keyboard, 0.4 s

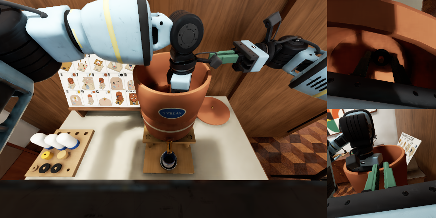R 157 163 338, -100 6 -2, -2 0 100, 11. L 70 285 274, 14 99 -3, -26 1 -97, 46. Base. Head 0 51. Camera 556, 0 78 63, 100 0 0

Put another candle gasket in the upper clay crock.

L> a7 r61 s2 z4
